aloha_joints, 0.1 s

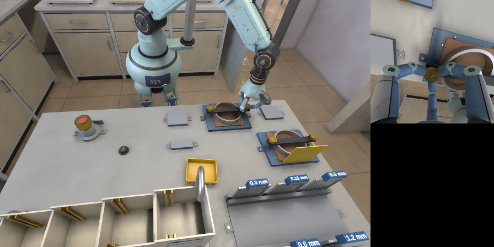R joints -38 40 86 -6 48 156, 429 351 879, -1 0 -100, -42 -91 0, 21, tips 0 -19 132, 16 9 132, -16 9 132. Torso joints 263. Base. Camera 930 -84 1457, -62 18 -76, 24 97 4
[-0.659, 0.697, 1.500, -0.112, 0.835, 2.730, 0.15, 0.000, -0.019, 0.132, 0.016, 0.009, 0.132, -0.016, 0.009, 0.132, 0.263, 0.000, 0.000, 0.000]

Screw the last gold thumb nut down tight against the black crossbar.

[-0.663, 0.698, 1.495, -0.118, 0.839, 2.950, 0.05, 0.000, -0.018, 0.131, 0.014, 0.008, 0.131, -0.014, 0.008, 0.131, 0.263, 0.000, 0.000, 0.000]
